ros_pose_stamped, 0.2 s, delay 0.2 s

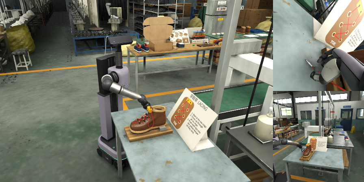R 550 -94 16, 0 0 -100, 92 39 0, 7, tips 14 25 91, 15 53 92, 5 36 62, -8 34 56. Base. Camera 1419 -1216 968, -62 65 -44, 73 68 -1
pose: {position: {x: 0.5501, y: -0.0942, z: 0.0162}, orientation: {x: 0.551, y: 0.835, z: 0.000, w: 0.002}}
gripper: {position: 0.0067}
thumb: {thumb_x: 0.0145, thumb_y: 0.0254, thumb_z: 0.0909}
index: {index_x: 0.0150, index_y: 0.0532, index_z: 0.0918}
middle: {middle_x: 0.0054, middle_y: 0.0363, middle_z: 0.0622}
ring: {ring_x: -0.0082, ring_y: 0.0339, ring_z: 0.0557}
base: {forward: 0.0000, left: 0.0000, turn_left: 0.000}

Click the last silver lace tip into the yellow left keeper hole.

pose: {position: {x: 0.5482, y: -0.0934, z: -0.0028}, orientation: {x: 0.551, y: 0.835, z: 0.000, w: 0.002}}
gripper: {position: 0.0071}
thumb: {thumb_x: 0.0148, thumb_y: 0.0254, thumb_z: 0.0912}
index: {index_x: 0.0148, index_y: 0.0530, index_z: 0.0918}
middle: {middle_x: 0.0054, middle_y: 0.0364, middle_z: 0.0623}
ring: {ring_x: -0.0082, ring_y: 0.0337, ring_z: 0.0553}
